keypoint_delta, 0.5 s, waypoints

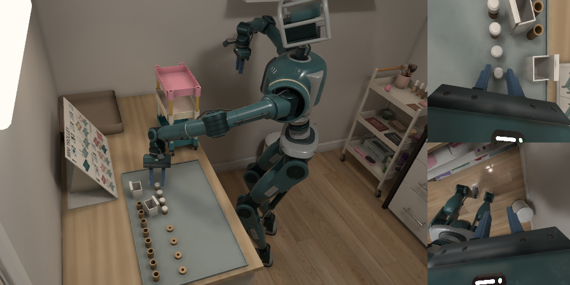R 181 752 1591, -1 100 0, -25 0 97, 34. L -171 1007 999, 2 90 -43, -100 -1 -7, 34. Base. Camera 1049, 4 61 79, 100 -7 0

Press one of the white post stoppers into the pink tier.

R500500500 L499503500535500504467499499 B500500500
